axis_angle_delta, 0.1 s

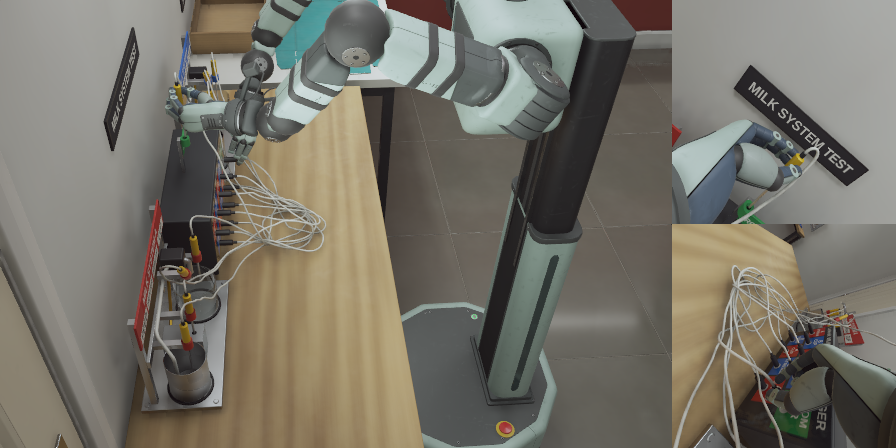R 556 -121 98, 34 -1 -94, 1 100 0, 4, tips 12 27 104, 13 50 105, 6 37 61, -9 34 52. L 642 3 343, 54 -84 0, -84 -53 10, 7, tips 12 -28 104, 21 -47 106, 6 -48 105, -9 -36 47. Base. Camera 437 1112 1039, -6 -73 -68, -100 7 1

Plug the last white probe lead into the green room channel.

right position: -0.1 -0.1 0.0; rotation: -0.38 0.92 0.04 0.1; gripper: 0.7; thumb: 0.0 -0.1 0.0; index: -0.1 0.2 0.0; middle: 0.0 0.0 0.2; ring: 0.0 -0.1 0.4
left position: 0.1 0.0 -0.6; rotation: 0.56 -0.16 0.81 0.1; gripper: 0.0; thumb: 0.3 -2.0 -0.7; index: -0.3 1.2 -0.5; middle: -0.1 1.0 -0.5; ring: 0.0 0.0 0.0
base: 0.0 0.0 0.0
